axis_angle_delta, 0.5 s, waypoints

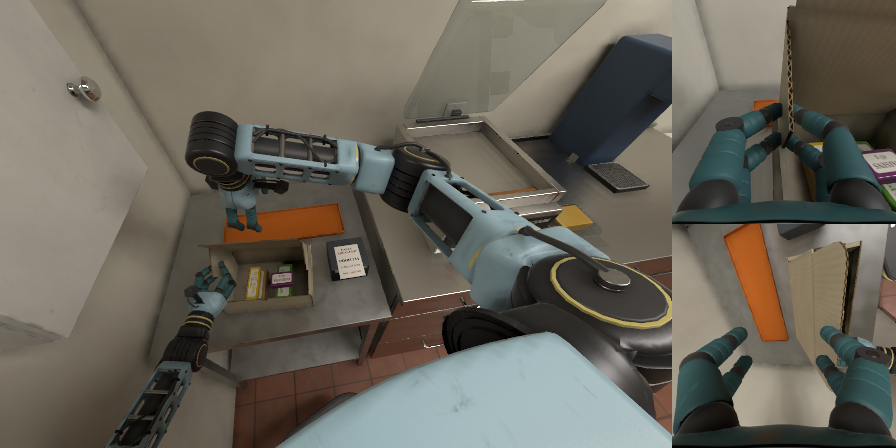R 543 -84 342, 32 -12 -94, -77 54 -34, 75, tips 18 -46 131, 19 46 131, -19 46 131, -19 -46 131. L 583 49 130, 84 -54 -9, -54 -84 3, 0, tips 19 5 130, 19 -7 130, -19 -8 129, -19 5 128. Base. Head -31 50. Camera 118 -40 753, 54 -33 -77, -52 -85 0

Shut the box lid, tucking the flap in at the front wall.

right position: 0.7 3.1 -5.0; rotation: -0.04 0.79 0.62 11.2; thumb: 0.0 0.0 0.0; index: 0.0 0.0 0.0; middle: 0.0 0.0 0.0; ring: 0.0 0.0 0.0
left rotation: -0.76 0.53 -0.37 0.3; thumb: 0.0 -2.4 -1.6; index: 0.0 3.6 -2.7; middle: 0.0 3.2 -2.3; ring: 0.0 -2.9 -2.2
base: 0.0 0.0 0.0
head: 0.1 0.0
